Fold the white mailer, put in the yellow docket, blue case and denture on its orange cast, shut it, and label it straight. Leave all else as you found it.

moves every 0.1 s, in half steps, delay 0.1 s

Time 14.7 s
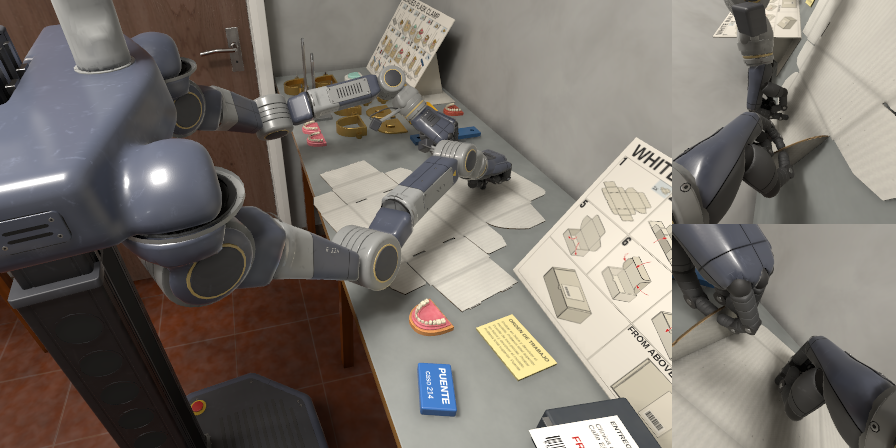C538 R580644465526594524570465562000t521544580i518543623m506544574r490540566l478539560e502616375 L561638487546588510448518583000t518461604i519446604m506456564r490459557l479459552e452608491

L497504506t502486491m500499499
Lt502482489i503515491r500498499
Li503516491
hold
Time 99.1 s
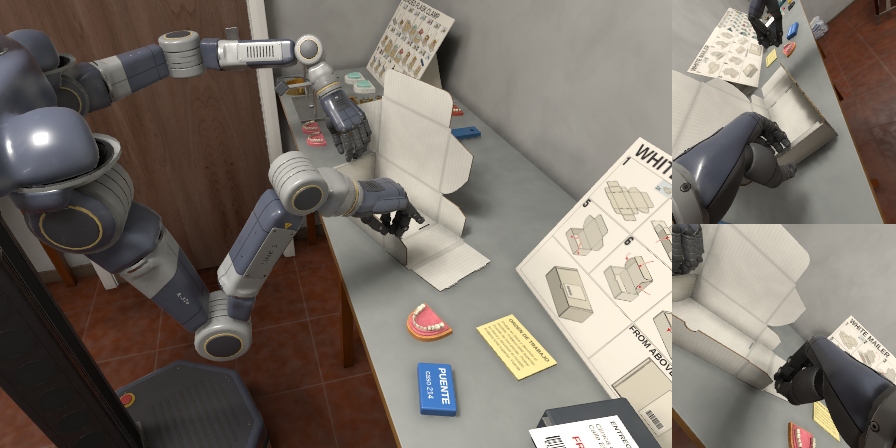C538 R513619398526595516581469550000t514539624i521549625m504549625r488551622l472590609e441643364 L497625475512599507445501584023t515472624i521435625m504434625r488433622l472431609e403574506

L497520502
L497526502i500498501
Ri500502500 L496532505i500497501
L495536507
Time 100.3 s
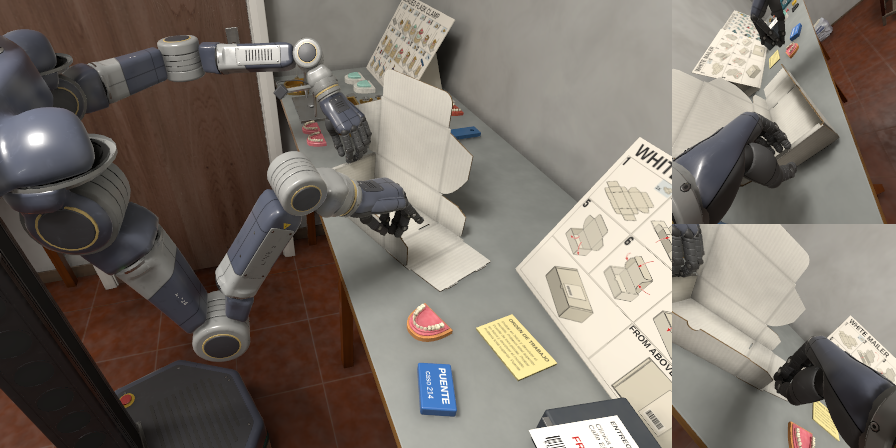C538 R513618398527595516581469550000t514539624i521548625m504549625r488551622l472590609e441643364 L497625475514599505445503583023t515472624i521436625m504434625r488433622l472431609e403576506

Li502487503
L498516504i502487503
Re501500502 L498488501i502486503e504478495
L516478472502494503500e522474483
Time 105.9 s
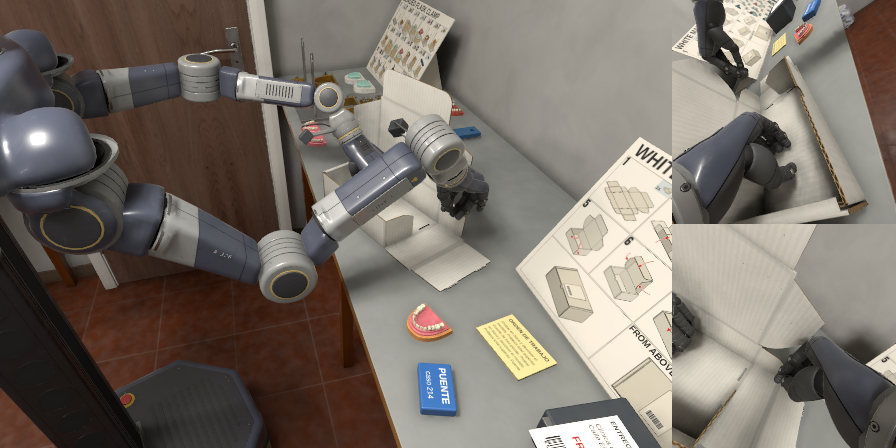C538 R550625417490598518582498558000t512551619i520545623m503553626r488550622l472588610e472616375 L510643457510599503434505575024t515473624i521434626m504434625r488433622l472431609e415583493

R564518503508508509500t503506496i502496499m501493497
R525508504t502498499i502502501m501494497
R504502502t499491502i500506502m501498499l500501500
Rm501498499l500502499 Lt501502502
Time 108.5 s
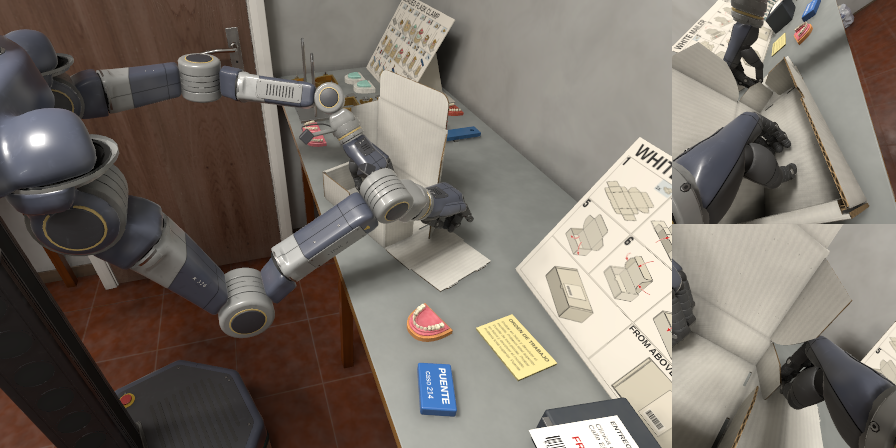C538 R541636422524593527579465551000t511544619i522546624m504551626r488551622l472588610e448639372 L510643457510599503434504575025t514474625i521434626m504434625r488433622l472431609e415583493

R464502553502500492500t506530485i498486492m501489494r500501500l501500500
R479502556503500494500t506529484
R491502556501498495500t506527484i498488493
R502502552500498496500t508525485
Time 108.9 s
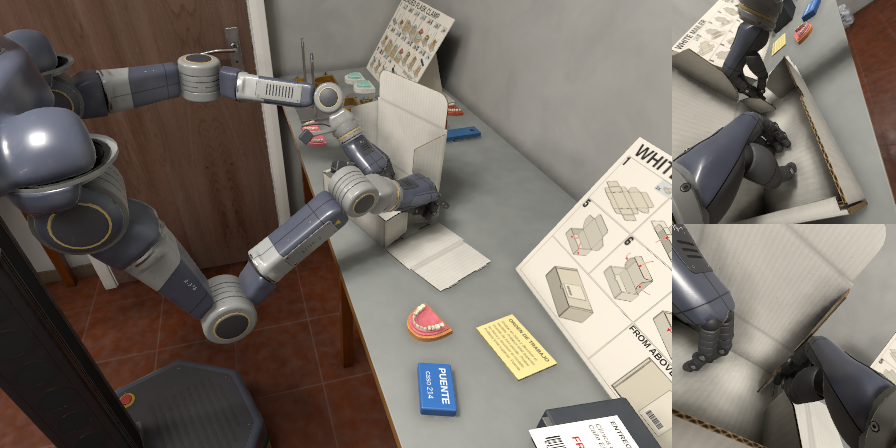C538 R533636432531591529577458549000t510550619i519542622m500554627r488550622l472589609e441642373 L510643457510599503434505575024t515473624i521434626m504434625r488433622l472431609e415583493

R508502546500500496500m505485492
R505502529501500497500i500488493 Lt502501501
R501500513t508524486
Lt504501502
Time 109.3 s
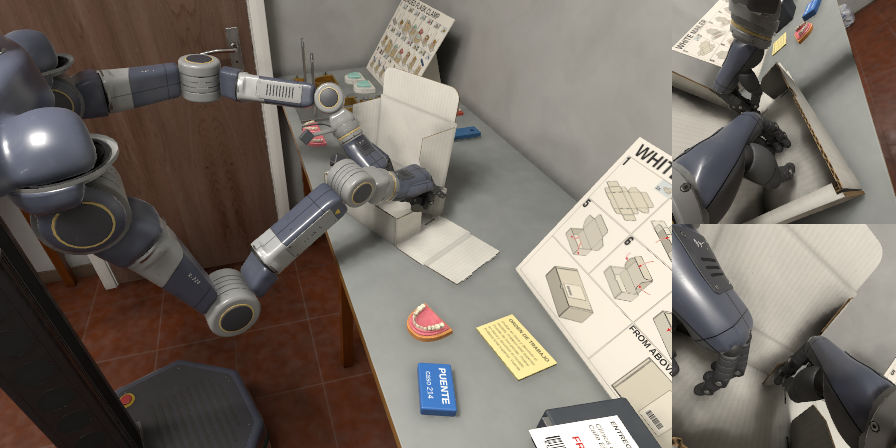C538 R534636441533590530575456549000t511552619i520542622m507556628r488551622l472589609e442641375 L510643457510599503434505575024t513472624i521434626m504434625r488433622l472431609e415583493

Rt508524486i499488493 Lt505502502i499500499
Rt506518490i500492496m496486492
R501500497t504511494i501496499m496488494l500501500 Lt506503502
R496494477498500501500t503503499i502500501m497490496
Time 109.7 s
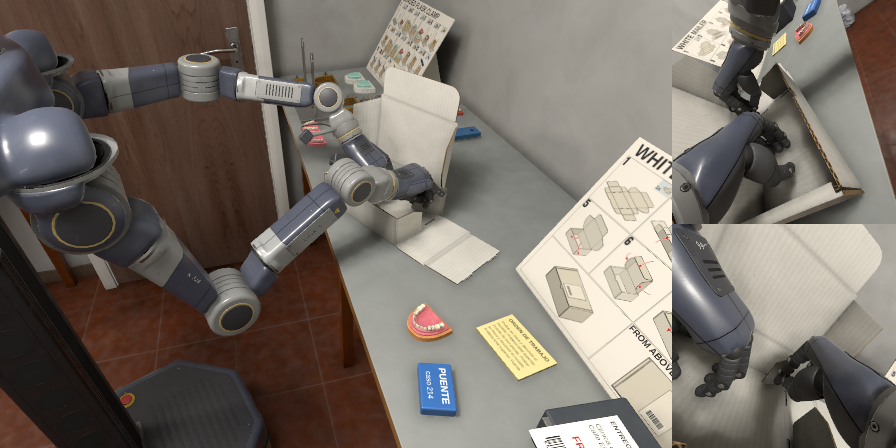C538 R534636441533590530575456549000t511552619i520542622m508556628r488551622l472589609e442641376 L510643457510599503434505575022t513471624i521434625m504434625r488433622l472431609e415583493

R493488456498500504500t503495502i502503502m499493497l500501500 Lt507504501
R496472449497500506500t502492503i500505502m499494498l501502499
R504458454497500506500t502494502 Lt507504500
R513446458496500505500l501500500 Lt508504501
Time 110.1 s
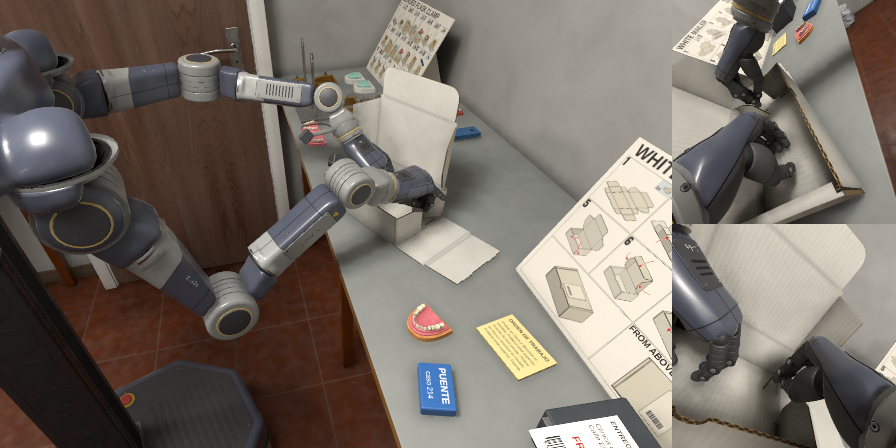C538 R533631432531591528576459550000t511548620i522546624m503554628r488551622l472590609e444641374 L510643457511599503434505575023t513472624i520434625m504434625r488433622l472431609e415583493

R516444456i501503501m501497498l500498501 Lt508504501
R498460444501500495500t502493502i502506502m501500498r500502500l499492502 Lt508504501
R474482430507502484500t502491502i502507502m500501498r500504500l499479502 Lt508505501
R463494424510502481500t501481503i502517503m500510501r500509500l501483500 Lt508505501
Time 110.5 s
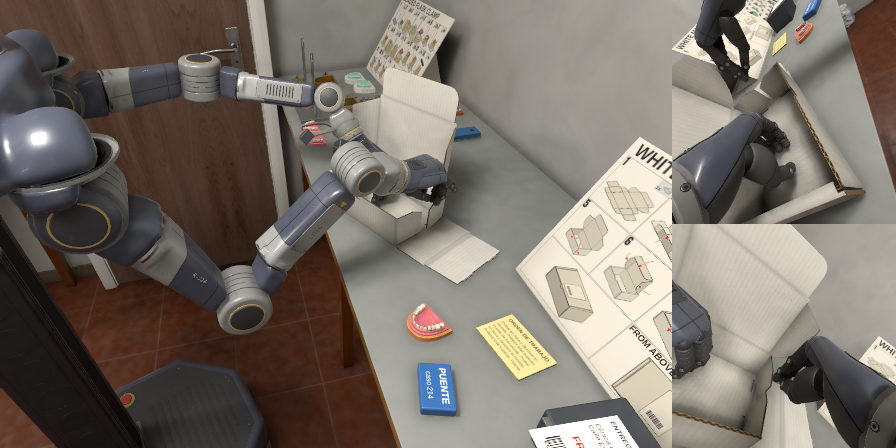C538 R534622423531591527576459550000t511547620i523546624m504554627r488551622l472587610e448639373 L510643457511599503434505575023t514472624i520434625m504434625r488433622l472431609e415583493

R462496425509502479500t501492501i500506501m500504499r500505500l500485499
R464496426509502479500t501489501i500514501m500510499r500509499l501497498 Lt509505502
R464496426509502479500t501499501i500508501m500502499r500504500l500495499
R464496426510504481500t501491501i500508499m500509500r500510500l500506499
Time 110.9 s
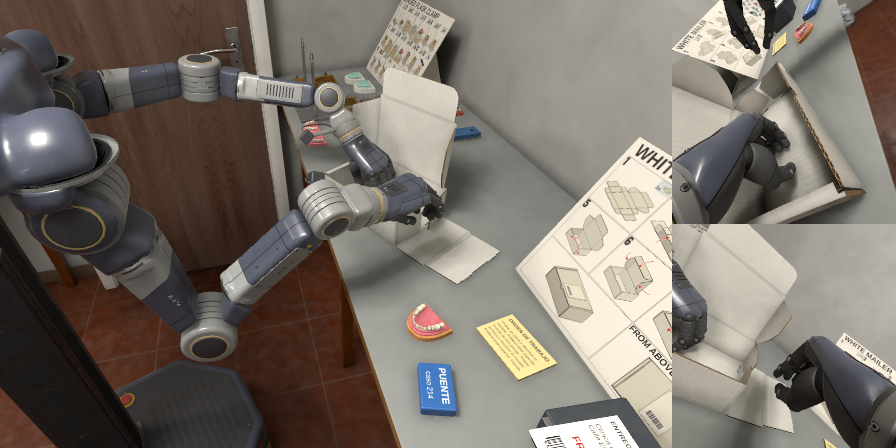C538 R526620405547581534568442545015t513531623i523559627m504563626r488561621l472567609e429648363 L510643457511599503434505575024t514472624i520434625m504434625r488433622l472431609e415583493

R466498432508502482500t501485501i499517500m500515500r500511500l500513500
R478500457505500488500t501485500i499517499m500515500r500516500 Lt510505501
Ri499512499l501509500
Rl500504500
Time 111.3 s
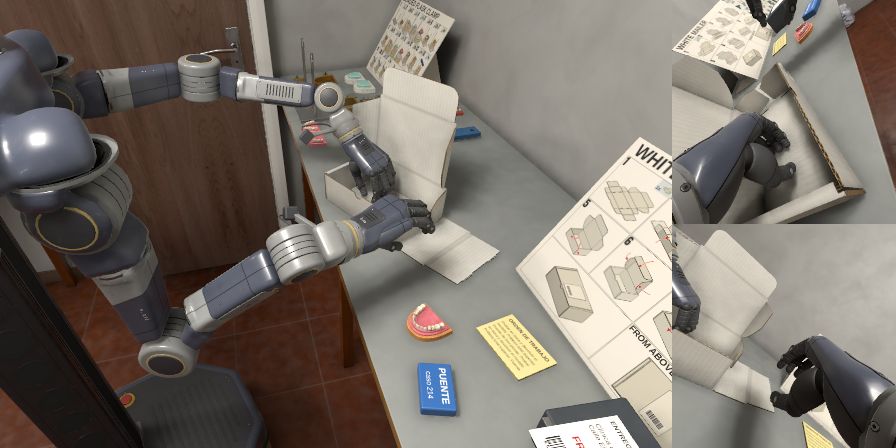C538 R521619393556574537562433541043t514518624i523575627m504577626r488574621l472578609e419649361 L510643457511599503434505575023t514472624i520434625m504434625r488433622l472431609e415583493

Rt501499501i499501499l500502500
R499500503499500503500t501507500i499493499m500494499r500496500l500496500 Lt510506502
R503502510491496512500t501506500i499494499r500495500
R506504519482492522500t500509500i500491500m500491500r500492500l500492500
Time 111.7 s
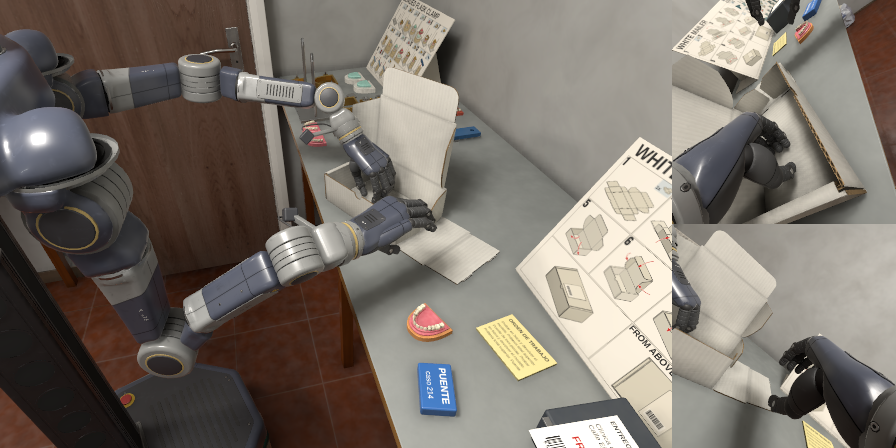C538 R521619393555575536563434542042t515518624i521575625m504576625r488578622l472579609e422649361 L510643457511599503434505575024t514472624i520434625m504434625r488433622l472431609e415583493

R507506524481492527500t500510500i500490500m500489500r500488500l500489500
R506508522480494530500t500506499i500496499m500498499r500493500l500493500 Lt511506501
R506508522479492528500t500500501i500497500m500497500r500498500l500498500
R507512521480492525500t500502500i500496500m500495500r500495500l500495500
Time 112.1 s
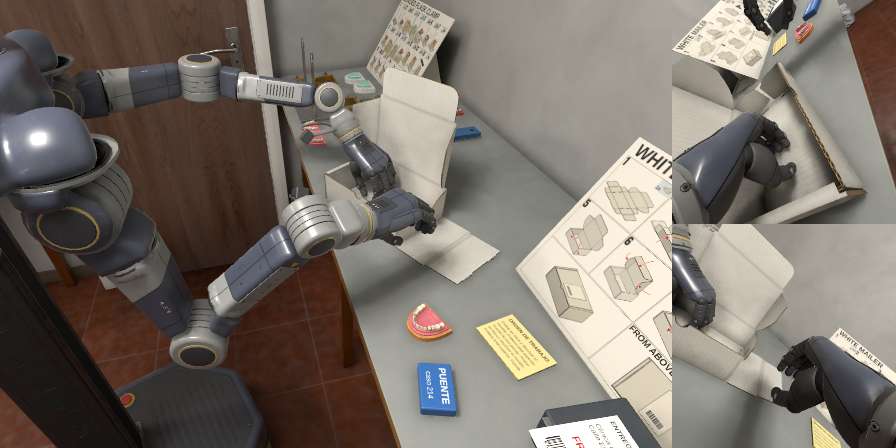C538 R522622398536589527571455554025t515527624i521566625m504568625r488567622l472569609e438645364 L510643457511599503434505575024t515472624i520434625m504434625r488433622l472431609e415583493

R504530516488494519500i500497500m500496500
R501550509494498510500t500505500i500495500m500495500r500495500l500494500
R499560503498500504500t500504500i500496500m500495500r500495500l500494500
R504558502498498501500t500504500i500496500r500495500l500494500 Lt511506502
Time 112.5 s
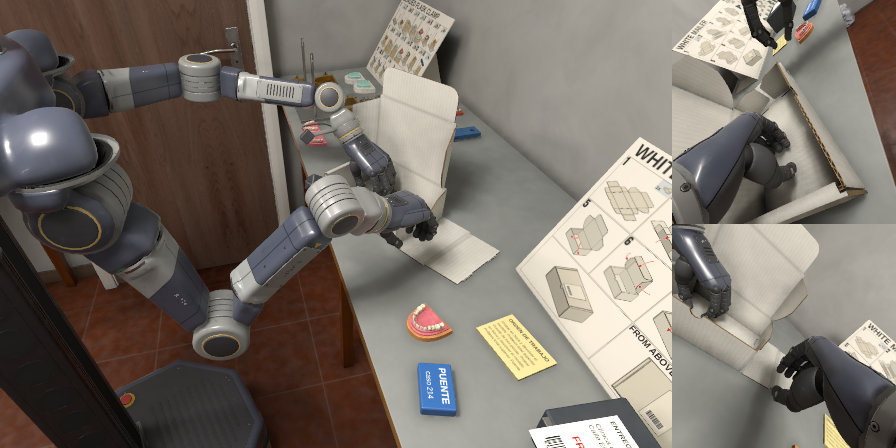C538 R522630400524595520574469560017t515530624i521562625m504562625r488562622l472563609e438645364 L510643457511599503434505575024t515473624i520434625m504434625r488433622l472431609e415583493

R523534512497498502500t500504500i500495500m500495500r500495500l501494500
R545510523496496505500t500504500i500496500m500495500r500495500l501494500
R549498534493494508500t500504500i500495500m500495500r500495500l500495500
R543498542492492509500t500505500i500495500m500495500r500495500
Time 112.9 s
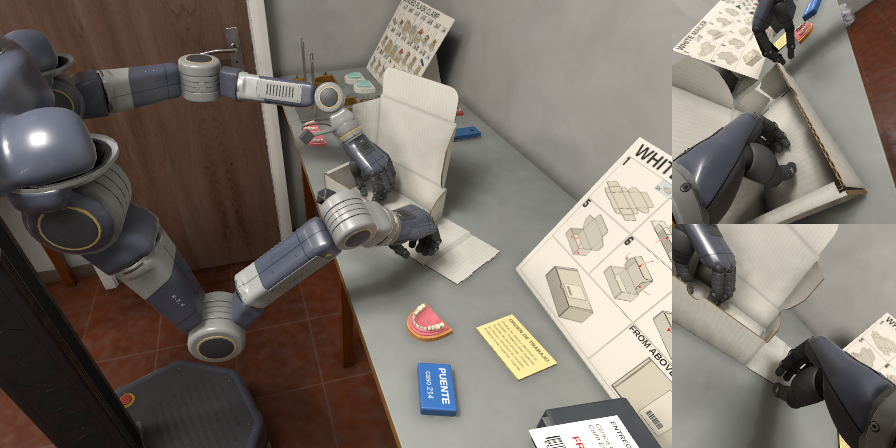C538 R529636404521596518573473562006t515535624i521556625m504556625r488555622l473555610e444642366 L510643457511599503434505575024t515472625i520434625m504434625r488433622l472431609e415583493

R532496551490490510500t500505500i500495500m500495500
R519496558488488511500t500505500
R507498561488488511500t500505500 Lt511507501
R494498561488490511500t501509497i499494498m501497499
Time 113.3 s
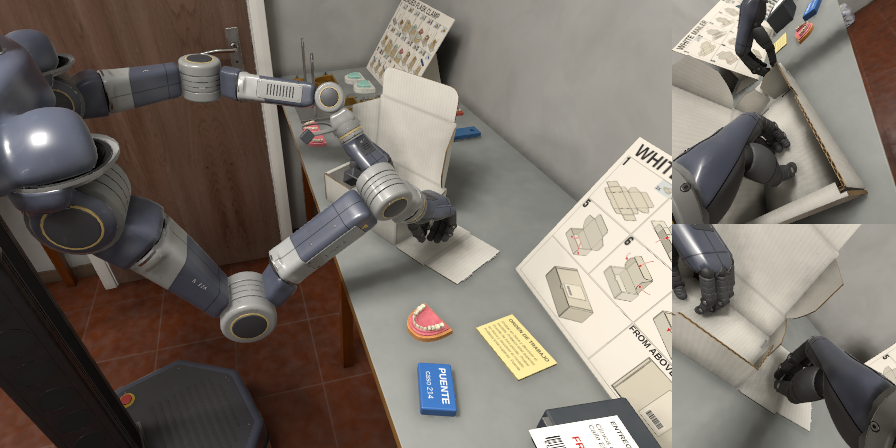C538 R534636415511599511570485570000t515540625i521552626m504550625r488551622l472553609e455634371 L510643457511599503434505575024t515472625i520434625m504434625r488433622l472431609e415583493

R479498556488490511500t502522491i498487495m501494497
R467498551487488510500t503523489i498486494
R459500542487488510500t502515494i499490496m500497498
R455500530488488511500t501506497i501494498m500499499
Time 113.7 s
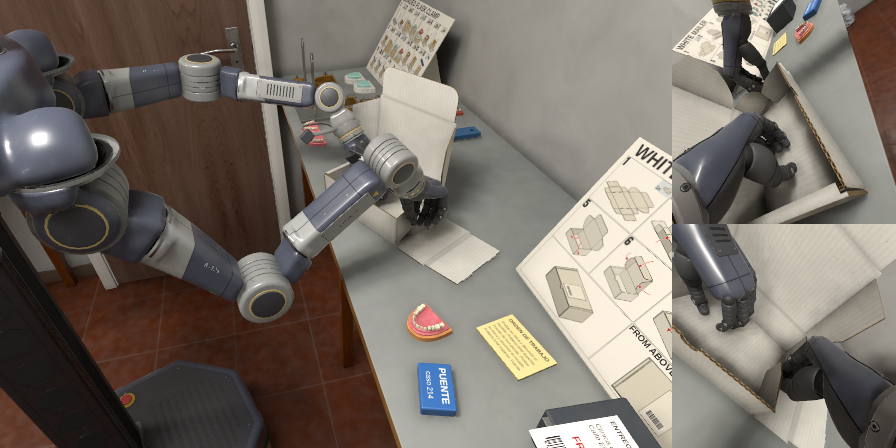C538 R530636425503600503565496576000t514544623i519552626m504549625r488551622l472553609e458631375 L510643457511599503434505575024t515473625i520434625m504434625r488433622l472431609e415583493

R455500519488490511500t503517493i501487495m500496498
R460500511489492509500t505530483i499480490m501492495 Lt511507500
R477500504t506535479i498477488m501490494
hold
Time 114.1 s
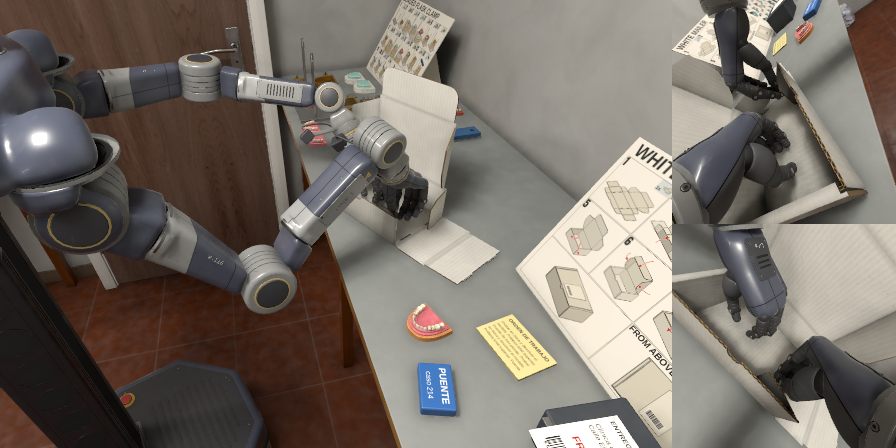C538 R521636430496600494559508580000t514546623i521551626m504549625r488551622l472553609e459630378 L510643457511599503434505575024t515473624i520434625m504434625r488433622l472431609e415583493

Ri497478489
Lt510506502
Rt504528483i498480490m497492496 L489522497
R502498499t502520488i498484493m497494497
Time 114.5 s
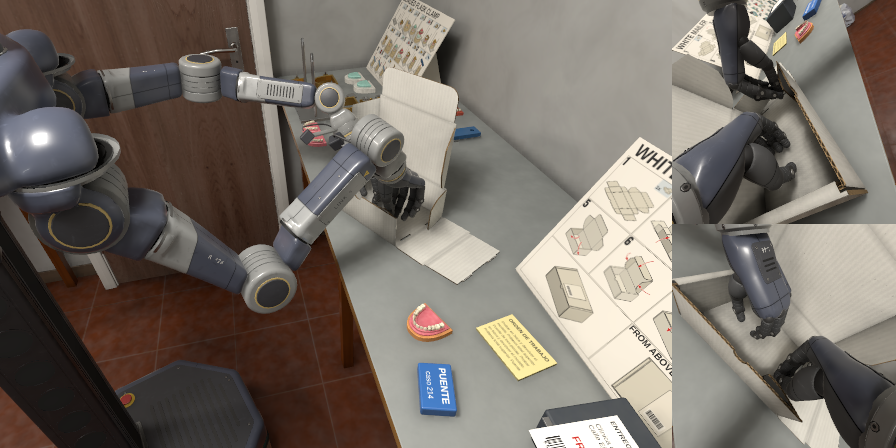C538 R520636430495600493559509581000t515547622i521552626m506549625r488551622l472553609e459630378 L510643458511599503434505575024t515473623i520434625m504434625r488433622l472431609e415583493

R519492496504504495500t502512493i499489495m498497498
R539482492509508492500t502503497i502494498m500499500
R542470485511508491500t501496500i502499500m500502501 Lt510506502
R537456481511508491500t500496500
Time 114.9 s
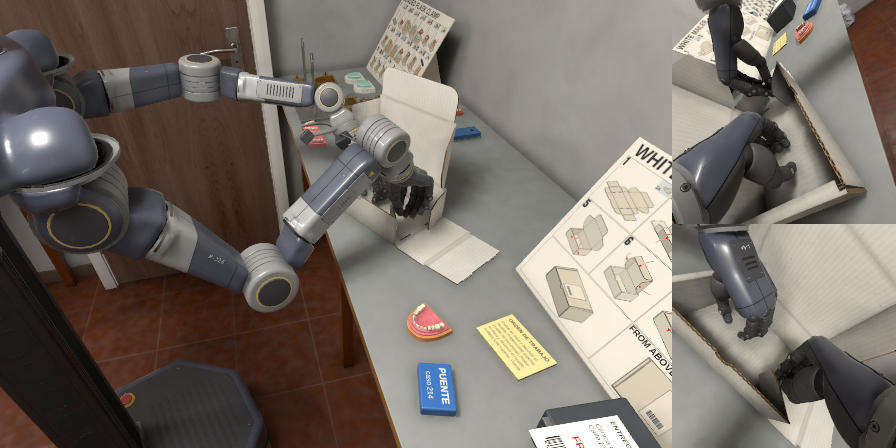C538 R526632428499600499562502578000t514545621i523552626m503549625r488551622l472553609e461628377 L510643458511599503434505575024t515472624i520434625m504434625r488433622l472431609e415583493

R533448474511510491500
R533446469512510489500
R544466480518512487500t501506498i499496498m500498499
R553490495524514486500t503521491i499488495m501494497
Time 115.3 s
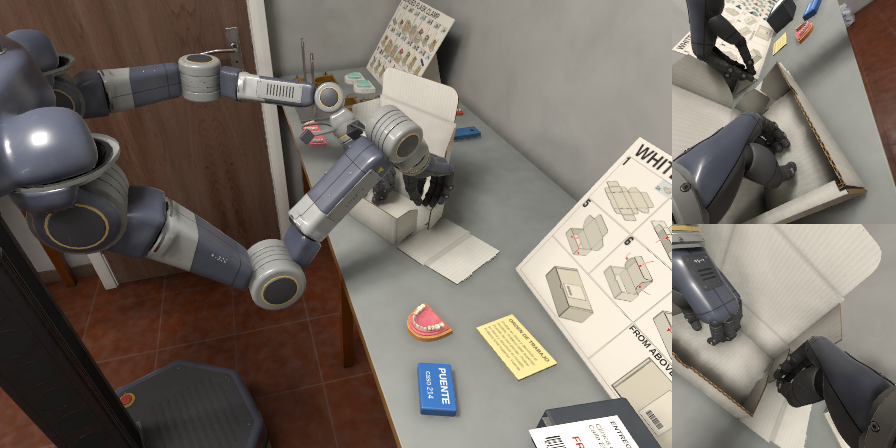C538 R534622424506600507567491574000t514542621i522551626m503551625r488551622l472553609e464626376 L510643458511599503434505575023t515472624i520434625m504434625r488433622l472431609e415583493

R535500501516510491500t504525488i498486493m501493496
R512502500t502514494i498492497m501496498 Lt510506502
Rt500501499i497499500m501498499
Rt499489504i498505502m500501501
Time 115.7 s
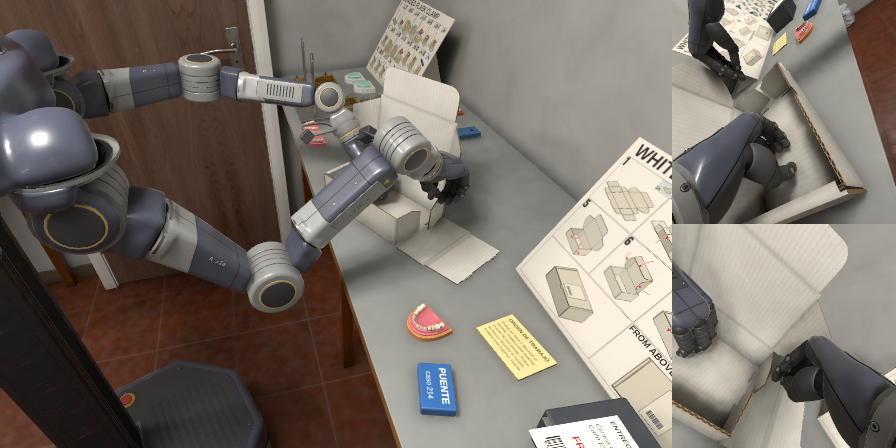C538 R540622424512598516570481568000t515554617i524547624m503549624r488551622l472553609e463627376 L510643458511599503434505575023t515472624i520434625m504434625r488433622l472431609e415583493

Rt499489504i499503501m500501501
Ri500503501 Lt509507501
R514500501507502496500t499489503i501503501
R540500502519510489500t498489503i501503501
R547516501521512488500i501503501
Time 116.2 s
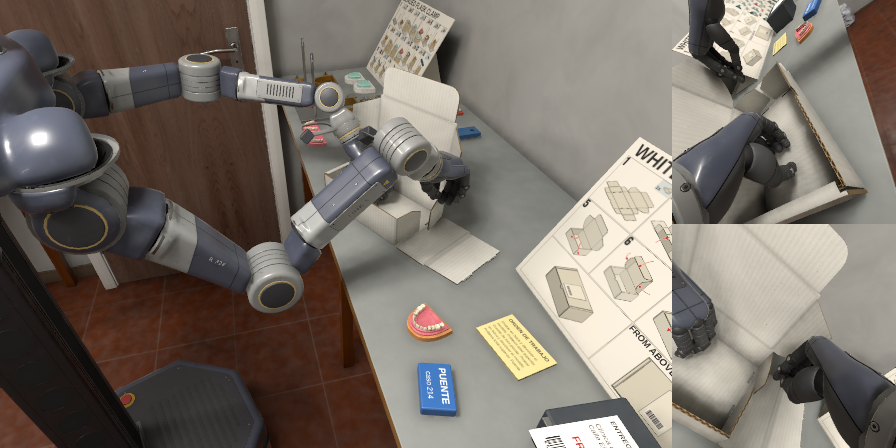C538 R543622424514597519571476566000t514551617i523549625m503548625r488551622l472553609e462627375 L510643457511599503434505575024t515472624i520434625m504434625r488433622l472431609e415583493

R533540502516508491500t498490503 Lt508507502
R517556502509504495500i502504502
R505562501t497490502
R487550505501502497500t497490502i502504501
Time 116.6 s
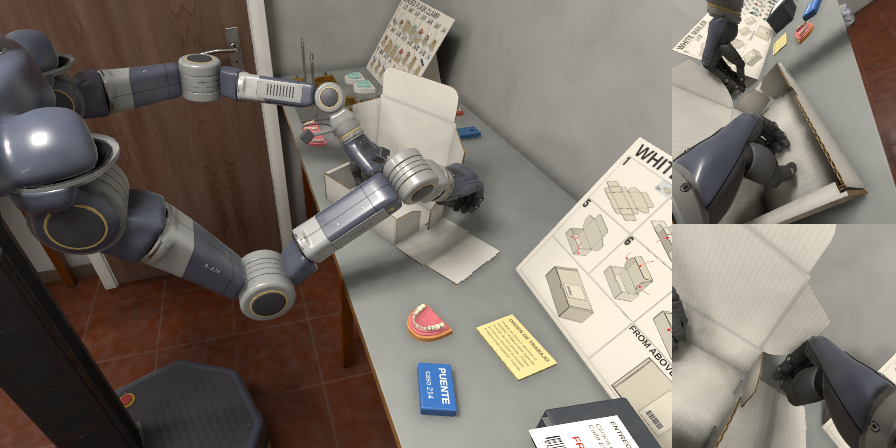C538 R549629425520594528573466560000t514550617i524549625m503548624r488551622l472553609e459631374 L510643457511599503434505575024t515472624i520434625m504434625r488433622l472431609e415583493

R465524511501502495500i501504501
R452504521500500493500 Lt508506501
R452500530501500495500
R460500539503500494500m500503501 Lt507506501
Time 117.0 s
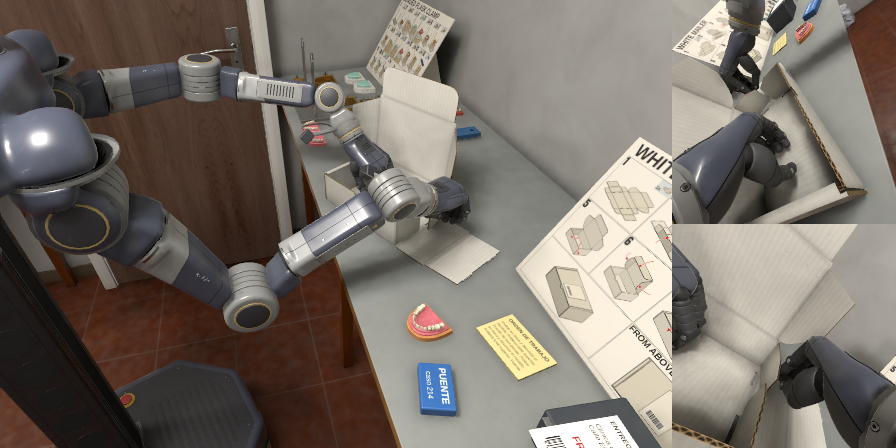C538 R542636428525593529572463559000t514548616i524548625m504547624r488551622l472553609e449638374 L510643457511599503434505575024t515472624i520434625m504434625r488433622l472431609e415583493

R469500546504500495500
R480502546504500495500t498497502i500501500m500502500
R490502543504500495500t500506499i499496498m500499499
R498502540i499495498
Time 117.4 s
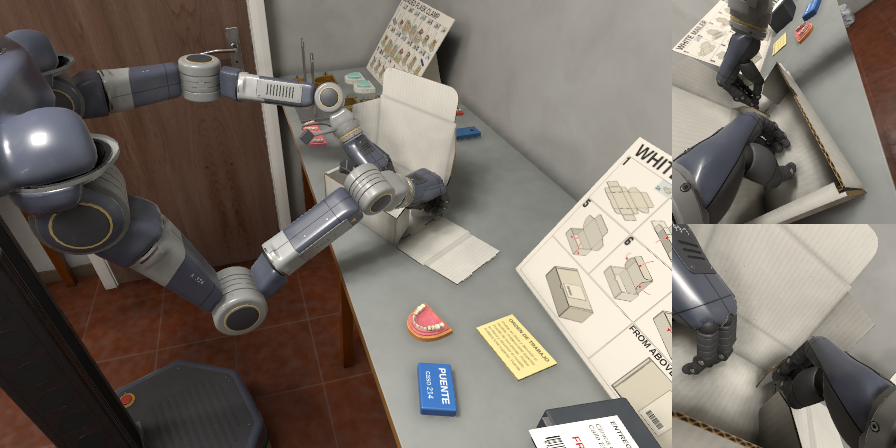C538 R537636436528591531571458557000t514549616i524548625m504547624r488551622l472553609e446640375 L510643457511599503434505575024t514472624i520434625m504434625r488433622l472431609e415583493

R503500537502500496500t501510498i498494498m501497499
R503500529t502513496i497492496m501496498
Rt503516493i496490495m501495497
Rt503518491i496488494m501493496
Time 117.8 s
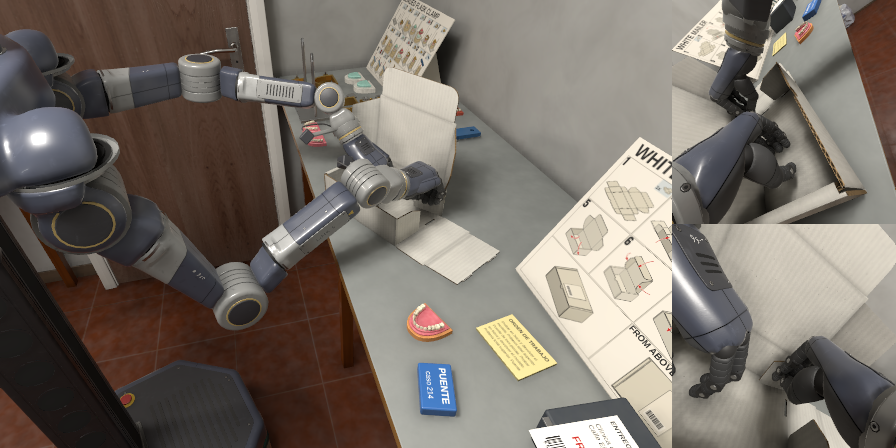C538 R537636444530590533570456557000t515553617i525546624m504548624r488551622l472553609e446639377 L510643457511599503434505575024t514472624i520434625m504434625r488433622l472431609e415583493

R500500500t504520488i495488494m501492495
Rt504518489m501492496
Rt504511494i502489496m502494497
R499498487499500503500t503503498i504493497m502496498
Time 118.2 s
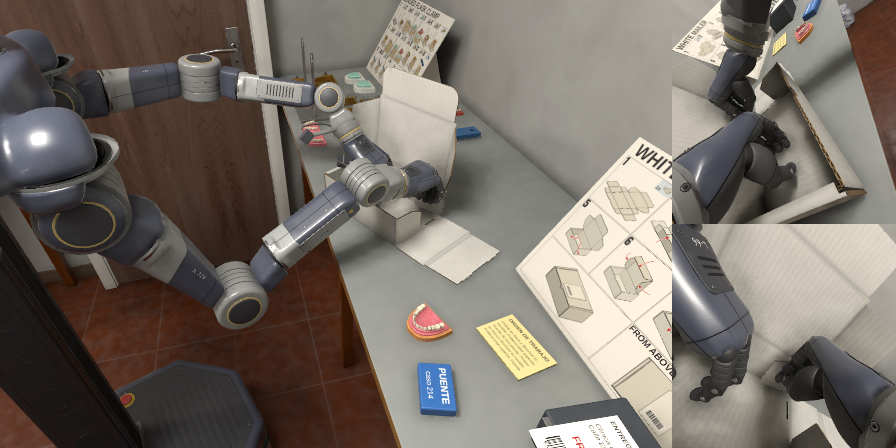C538 R537636444530589533569456557000t512556617i519547624m502549625r488551622l472553609e446639377 L510643457511599503434505575024t514472624i520434625m504434625r488433622l472431609e415583493

R496492465498500504500t501495501i501498499m501498499
R497478451498500504500t498487505i498505502m500501501
R504464451498500504500
R513450458496500505500i500503501
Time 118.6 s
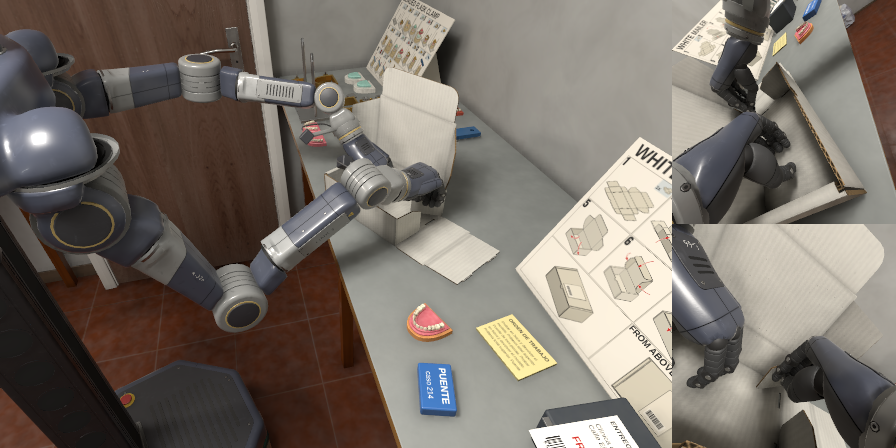C538 R536633437528591532571458557000t514553617i524548625m503549625r488551622l472553609e447639375 L510643457511599503434505575024t514472624i520434625m504434625r488433622l472431609e415583493

R521440460496500505500t498489504m500501500
R512448452500500500500t497488504i501503501m500502500r500501500l500501500
R491472436506502490500t497484504i502507502m500506501r500505500l500504500 Lt507506502
R475492424509502483500t497478504i503512503m500511501r500508500l500507500
